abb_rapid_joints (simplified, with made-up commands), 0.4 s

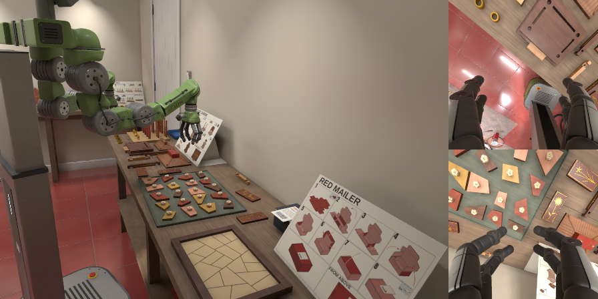R joints -5 13 66 34 120 148 29, 587 -151 206, 0 1 -100, -10 99 1, 44, tips 18 -34 147, 18 25 147, -18 25 147, -18 -25 147. L joints 35 -2 83 31 60 -148 135, 459 463 206, 0 0 -100, 34 -94 0, 126, tips 18 74 147, 18 -74 147, -18 -74 147, -18 74 147. Torso joints 745. Base. Camera -355 -1323 640, 68 67 -30, 71 -70 4
T_ROB_R: MoveAbsJ [-5.0,13.0,66.2,34.1,119.9,148.4,28.7], v10, fine, tool0;
T_ROB_R: g_MoveTo 43.8;
T_ROB_R: Set_thumb [18.4,-34.5,146.7];
T_ROB_R: Set_index [18.4,25.3,146.8];
T_ROB_R: Set_middle [-18.4,25.3,146.8];
T_ROB_R: Set_ring [-18.4,-25.3,146.8];
T_ROB_L: MoveAbsJ [35.1,-1.9,83.5,31.1,60.5,-148.4,135.1], v10, fine, tool0;
T_ROB_L: g_MoveTo 126.1;
T_ROB_L: Set_thumb [18.4,74.0,146.6];
T_ROB_L: Set_index [18.4,-74.1,146.5];
T_ROB_L: Set_middle [-18.4,-74.1,146.5];
T_ROB_L: Set_ring [-18.4,74.1,146.5];
Set_torso [745.5];
Set_base [0.0,0.0,0.0];

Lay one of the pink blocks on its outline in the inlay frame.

T_ROB_R: MoveAbsJ [-1.8,7.7,71.9,33.9,118.5,149.7,22.3], v100, fine, tool0;
T_ROB_R: g_MoveTo 26.1;
T_ROB_R: Set_thumb [18.4,-26.0,146.8];
T_ROB_R: Set_index [18.4,23.4,146.8];
T_ROB_R: Set_middle [-18.4,23.4,146.8];
T_ROB_R: Set_ring [-18.4,-23.4,146.8];
T_ROB_L: MoveAbsJ [35.0,-1.8,83.3,31.2,60.3,-148.3,135.1], v10, fine, tool0;
Set_base [-0.2,-0.1,0.0];
